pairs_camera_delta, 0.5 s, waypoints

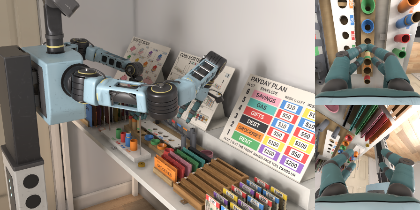R 109 32 1512, -40 81 43, -32 31 -89, 60, tips 19 -38 131, 19 38 131, -19 38 131, -19 -38 131. L -77 54 1889, 13 98 11, -85 17 -50, 0, tips 19 4 131, 19 -8 131, -19 -16 131, -19 16 131. Base. Camera 788, 0 -94 -34

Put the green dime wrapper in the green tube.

R: position x=+0 y=+0 z=+0 grip=+1 thumb thumb_x=+0 thumb_y=-1 thumb_z=+0 index index_x=+0 index_y=+0 index_z=+0 middle middle_x=+0 middle_y=+0 middle_z=+0 ring ring_x=+0 ring_y=-1 ring_z=+0 | L: position x=-86 y=-33 z=-75 rotation rx=+0.0 ry=+0.0 rz=+0.1 thumb thumb_x=+0 thumb_y=-3 thumb_z=-1 index index_x=+0 index_y=+3 index_z=-2 middle middle_x=+0 middle_y=+5 middle_z=-2 ring ring_x=+0 ring_y=-5 ring_z=-2 | base forward=+0 left=+0 turn_left=+0.0
